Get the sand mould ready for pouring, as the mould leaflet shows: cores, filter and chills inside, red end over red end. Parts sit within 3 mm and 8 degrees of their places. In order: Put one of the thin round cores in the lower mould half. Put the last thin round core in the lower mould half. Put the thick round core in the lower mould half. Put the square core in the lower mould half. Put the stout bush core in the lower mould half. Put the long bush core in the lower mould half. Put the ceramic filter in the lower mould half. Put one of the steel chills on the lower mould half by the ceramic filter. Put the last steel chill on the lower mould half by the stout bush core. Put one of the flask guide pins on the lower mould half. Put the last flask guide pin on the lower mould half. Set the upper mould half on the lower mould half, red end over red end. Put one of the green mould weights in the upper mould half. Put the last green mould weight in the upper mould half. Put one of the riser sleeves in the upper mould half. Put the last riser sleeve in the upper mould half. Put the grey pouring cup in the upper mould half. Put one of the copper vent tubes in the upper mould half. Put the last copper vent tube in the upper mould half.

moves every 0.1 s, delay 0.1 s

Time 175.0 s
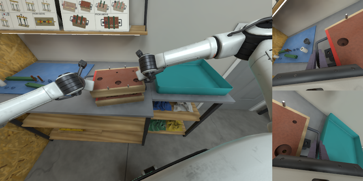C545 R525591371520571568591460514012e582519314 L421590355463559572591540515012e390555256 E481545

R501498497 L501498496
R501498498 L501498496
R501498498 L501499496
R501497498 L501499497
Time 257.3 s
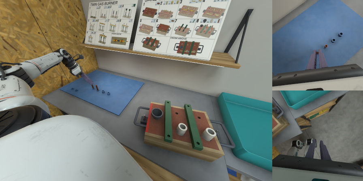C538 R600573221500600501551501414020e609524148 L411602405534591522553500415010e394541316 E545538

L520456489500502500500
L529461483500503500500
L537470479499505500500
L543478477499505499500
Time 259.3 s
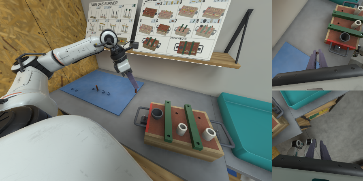C538 R600573221500600501551501414020e609524148 L504576353540591508520500402010e407538327 E545538

L547497474500506500500
L547498473500506500500
L547498473500505499500
L547500473500505499500e543490514
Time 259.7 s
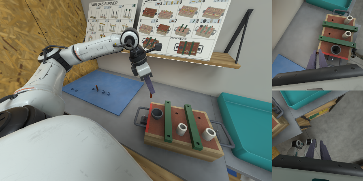C538 R600574221500600500551500414020e609524148 L525575341540592505512501401010e423533337 E545538

L547502474499505499500e545489511
L547504474500505499500e546490508
L544510475500505499500
L539516478500505499500
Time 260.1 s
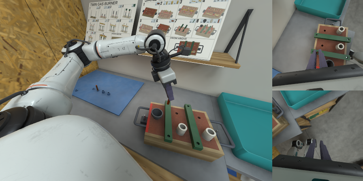C538 R600573221500600500551500414020e609524148 L546576330540592502505500400010e443528342 E545538

L525520486
L511519495
L502511499
L500503500500501500500
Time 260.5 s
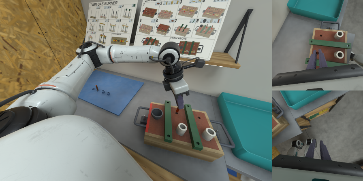C538 R600573221500600501551501414020e609524148 L555584325541591500501500400010e455530343 E545538

hold
L500500500
hold
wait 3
L500501498
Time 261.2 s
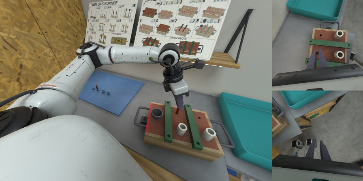C538 R600573221500600501551501414020e609524148 L555585325541591500501500400010e455530343 E545538

L500502498
L500503499
L499504500
L499505500
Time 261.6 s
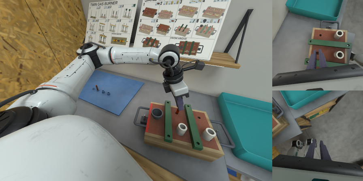C538 R600573221500600501551501414020e609524148 L555586324541591500501500400010e455531343 E545538

L500505500
L500505500
L500505500
L500504500
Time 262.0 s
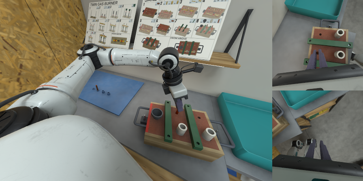C538 R600573221500600501551501414020e609524148 L555588324541591500501500400010e455532343 E545538

L500504500
L500505500
L500504500
hold
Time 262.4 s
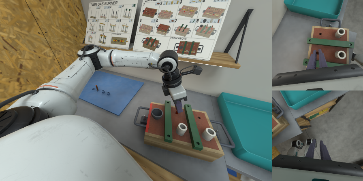C538 R600573221500600501551501414020e609524148 L555590324541591500501500400010e455533343 E545538

hold
L500501500500500500510
hold
hold
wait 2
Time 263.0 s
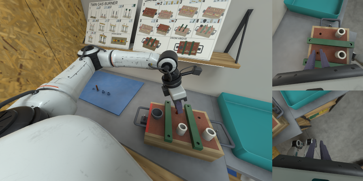C538 R600573221500600501551501414020e609524148 L555590324541591500501500400020e455533344 E545538

hold
L500495500
L500487501
L497481503
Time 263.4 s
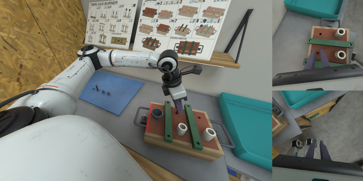C538 R600573221500600501551501414020e609524148 L555589324541591500501500400020e455533343 E545538

L492479506500499500500
L481483512
L467490519500498500500
L457496524500497500503e453501494
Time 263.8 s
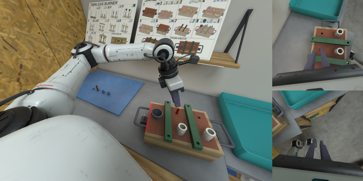C538 R600573221500600501551501414020e608524148 L549581328541591501502500400020e450530343 E545538

L453501526500497500500
L452504527500497500500
L451506527500497501500
L451507528500497501500
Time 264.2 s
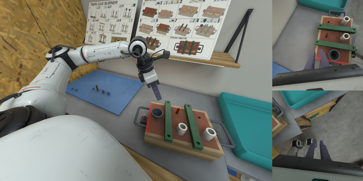C538 R600573221500600501551501414020e609524148 L528581340542591503507500400023e429533339 E545538

L452507528500497501500
L452507527500497501500
L452507527500497501500
L452507527500497500500
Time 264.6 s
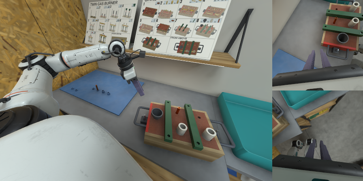C538 R600573221500600501551501414020e609524148 L507584352541591505511500401023e410537330 E545538

L452507527500497500500
L452506528500497501500
L452507528500497501500
L452507528500497501500
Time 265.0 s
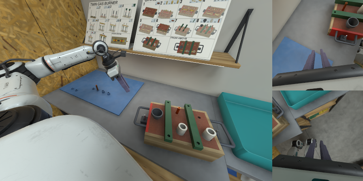C538 R600573221500600501551501414020e609524148 L486587364541591506515500401023e398540319 E545538

L452507527500497501500
Re500499500 L452507527500497501500e490505487
L451507527501497500500e493506490
L452506528501497500500
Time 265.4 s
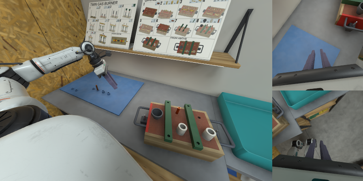C538 R600573221500600501551501414020e609524148 L464590376540591508519500402023e392541313 E545538

L451507527500497501500
L452507527500497501500
L452507527500497501500
L453507527500497501500
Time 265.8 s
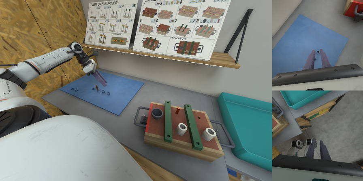C538 R600573221500600501551501414020e609524148 L443593387540591509523499403023e391542311 E545538

L454507527501496501500
L461506523
L472504517501498501500
L483503510
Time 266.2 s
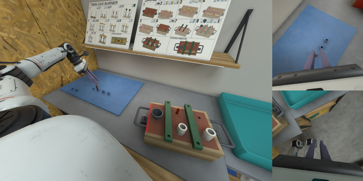C538 R600573221500600501551501414020e609524148 L425596398540591511527499404023e394541315 E545538

L493501504
L499500501
hold
hold
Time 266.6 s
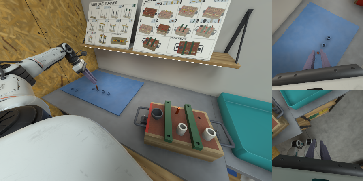C538 R600573221500600501551501414020e609524148 L422596399539591511528500404023e395541317 E545538

hold
L501506501
L502513501
L502519501
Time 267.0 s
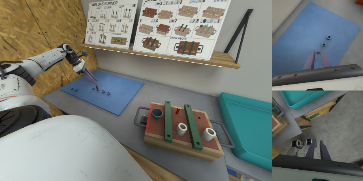C538 R600573221500600501551501414020e609524148 L422598400539591512528500404023e395541317 E545538

L501522500
L500520500
L500514500
hold
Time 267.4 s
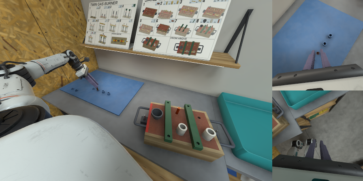C538 R600573221500600501551501414020e609524148 L422607400539591512528500404023e395541317 E545538

L500501500
L500500500
L500500500500500500476
hold
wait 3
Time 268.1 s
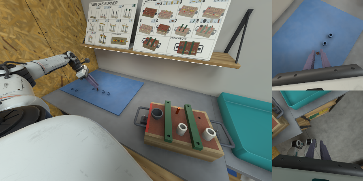C538 R600573221500600501551501414020e609524148 L422608400539591512528500404015e395541317 E545538

hold
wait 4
L500491500
L501481499
L509472495500501500500e499502497
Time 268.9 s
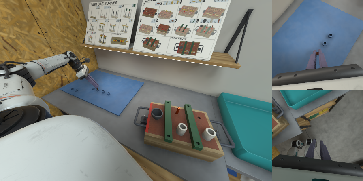C538 R600573221500600501551501414020e609524148 L423606400539591512528500404011e395541317 E545538

L521467489500503500500e498503496
L533469483500505500500e496503495
L541475479499506500500
L545482476499507500500
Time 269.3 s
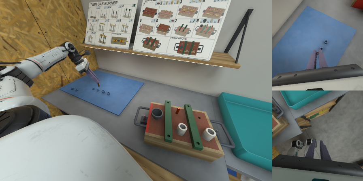C538 R600573221500600501551501414020e609524148 L431593395539591511524501403011e394542315 E545538

L547486475499507499500
L548490474499507499500
L548492475499507499500
L548493475500507499500
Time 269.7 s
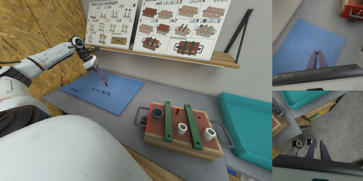C538 R600573221500600500551501414020e609524148 L451586385540592506514500401011e393541314 E545538

L549492475500507499500
L549492475499508499500
L548492475499508499500
L548493475500507500500
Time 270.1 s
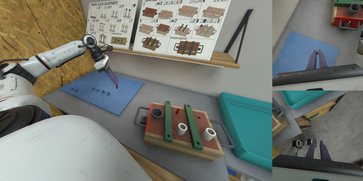C538 R600573221500600501551501414020e609524148 L472583374540592502503500400011e397540318 E545538

L548493475500507500500
L548492475500507499500
L548492475499507499500
L548492475500507499500e527492519
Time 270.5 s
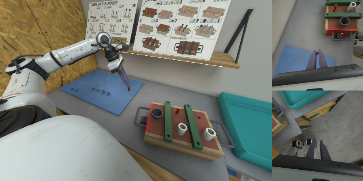C538 R600573221500600501551501414020e609524148 L493580363540592497493500400011e405538326 E545538

L548492475500507500500e530490519
L547492475500507499500e532490518
L547492475500507499500e535490517
L547492475500507499500
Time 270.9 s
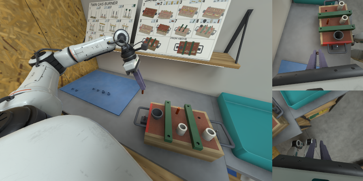C538 R600574221500600500551501414020e609524148 L514577352540592493482500402011e418535335 E545538

L548492475500507500500
L548493476500507500500
L548492476500507499500
L547492475500507499500
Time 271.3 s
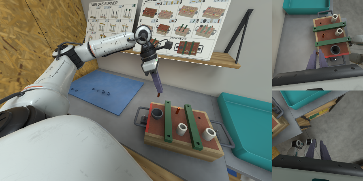C538 R600573221500600501551501414020e609524148 L535573341538592489472500404011e437530341 E545538

L547493475500507499500e546489502
L548495475500506499500
L548497475500506499500
L548502475500507499500
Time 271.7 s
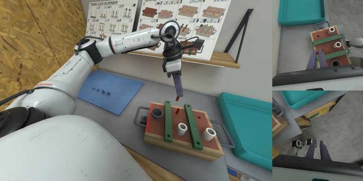C538 R600573221500600500551500414020e609524148 L556570330537592484462500408011e458526342 E545538

L546509476500507499500
L539521480500506499500
L529530485500504499500
L516529492500502499500
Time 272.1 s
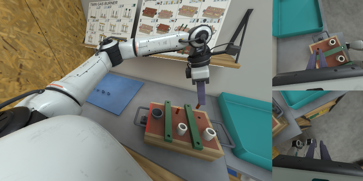C538 R600573221500600501551501414020e608524149 L576575320535592480452499412011e478527339 E545538

L506523498
L501512500
L499504500
hold
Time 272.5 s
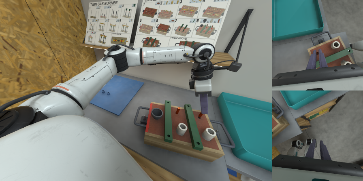C538 R600573221500600501551501414020e609524148 L580584317536591480451500413011e482532338 E545538

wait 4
L500500500
L501501499
L501502498
L500503499
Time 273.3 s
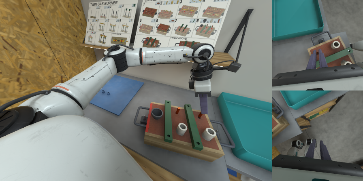C538 R600573221500600501551501414020e609524148 L580585317536591480451500413011e482532338 E545538

L500504500
L500505500
L500505500
L500506500
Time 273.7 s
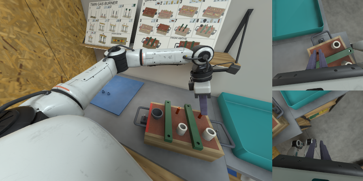C538 R600573221500600501551501414020e609524148 L580586317536591480451500413011e482532338 E545538

L500508500
L500510500
L500501500
hold
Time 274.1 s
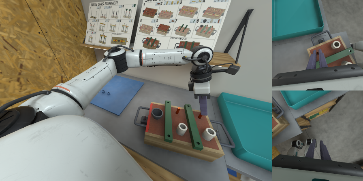C538 R600573221500600501551501414020e609524149 L581586317536591480451501413011e482533339 E545538

hold
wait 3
L500500500
L500499500
L499498500
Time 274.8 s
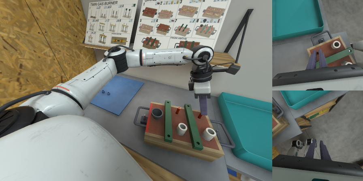C538 R600573221500600501551501414020e609524148 L580586317536591480451500413011e482533338 E545538

L499498499
L499500499
L500503499
L500505500
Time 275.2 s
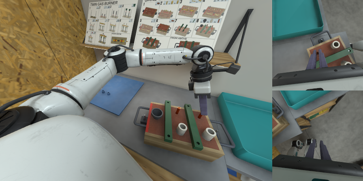C538 R600573221500600501551501414020e609524148 L580586317536591480451500413011e482532339 E545538

L500505500
L500505500
L500505500
L500505500
